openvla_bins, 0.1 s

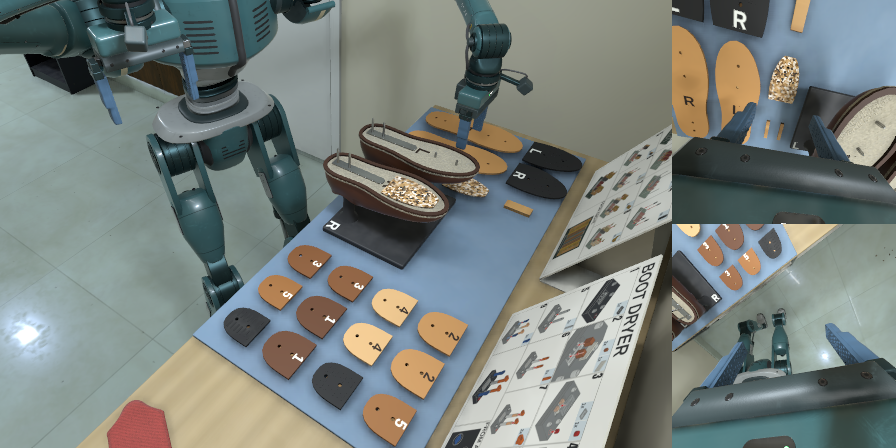R -273 -184 758, 0 72 70, -82 40 -41, 110. L 292 -197 1098, 0 72 70, -58 57 -59, 75. Base. Camera 786, 0 -72 -70

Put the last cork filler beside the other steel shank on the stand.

128 128 128 128 128 128 255 129 138 139 128 128 128 174 128 128 128
